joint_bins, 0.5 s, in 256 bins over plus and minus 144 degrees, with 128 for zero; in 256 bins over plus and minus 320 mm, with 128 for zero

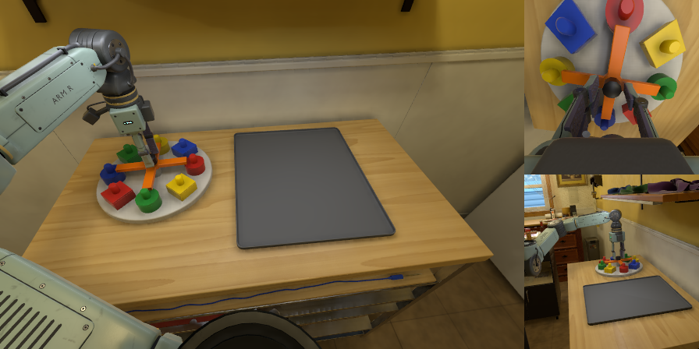R joints -69 107 83 87 -107 -97 58, 725 220 957, 0 0 -100, -98 -21 0, 41. Torso joints 616. Base. Head -7 45. Camera 236 -10 1348, 70 -9 -71, -13 -99 0

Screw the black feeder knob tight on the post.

128 131 131 128 125 131 90 45 128 128 128 128 128 128
